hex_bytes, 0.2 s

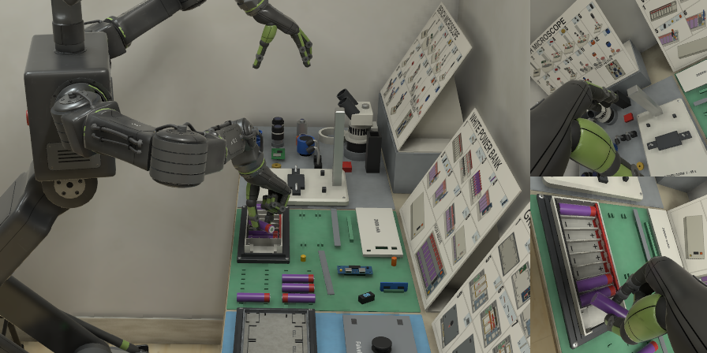R -1 887 1655, -9 97 -21, 74 20 64, 5, tips 15 32 124, 16 60 125, 7 45 62, -10 42 56, -22 42 51. L 42 626 1946, 0 100 0, -98 0 -17, 96, tips 15 12 123, 21 -106 124, 4 -106 125, -13 -107 122, -28 -104 102. Base. Camera 1743, 0 43 90, 100 -1 0

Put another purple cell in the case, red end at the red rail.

89D8BB7D17DF72A4D5FFF800800800800800800800800800800800800800800800800800800800800800000800800800800800800800800800800800800800800800800800800
